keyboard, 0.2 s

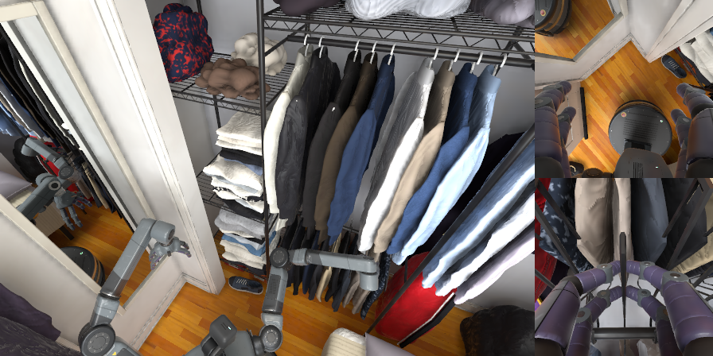R 526 1304 702, 32 65 69, -91 0 41, 0, tips 22 -9 175, 22 9 175, -22 9 176, -22 -9 175. L -506 1152 654, -19 98 10, 89 13 44, 151, tips 22 88 176, 22 -88 176, -22 -88 176, -22 88 176. Camera 2080, -1 68 73, 100 2 0

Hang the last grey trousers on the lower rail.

R> a4 f6 s9 i1 ring 0 0 -1
